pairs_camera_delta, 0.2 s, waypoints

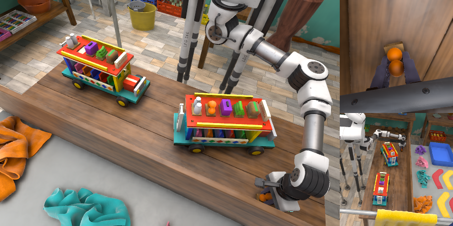R 341 299 662, -6 57 82, -4 -82 56, 23. Base. Camera 721, 6 -57 -82

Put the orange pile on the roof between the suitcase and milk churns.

position x=-25 y=-56 z=-41 rotation rx=-0.1 ry=+0.0 rz=+0.0 grip=-23 | base forward=+0 left=+0 turn_left=+0.0
